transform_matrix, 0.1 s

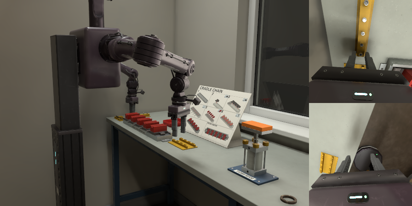R 283 -369 130, 0 0 -100, -90 -43 0, 59. L 458 486 38, -1 0 -100, -1 -100 0, 26. Base. Camera -405 -1378 471, 48 86 -17, 87 -49 0
right matrix: 0.429 -0.903 -0.003 0.283 -0.903 -0.429 -0.002 -0.369 0.001 0.003 -1.000 0.130; gripper: 0.059
left matrix: 1.000 -0.005 -0.008 0.458 -0.005 -1.000 0.005 0.486 -0.008 -0.004 -1.000 0.038; gripper: 0.026
base: 0.000 0.000 0.000

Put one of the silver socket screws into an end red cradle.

right matrix: 0.430 -0.903 -0.002 0.283 -0.903 -0.430 -0.002 -0.369 0.001 0.003 -1.000 0.130
left matrix: 1.000 -0.005 -0.006 0.458 -0.005 -1.000 0.005 0.486 -0.006 -0.005 -1.000 0.039; gripper: 0.000
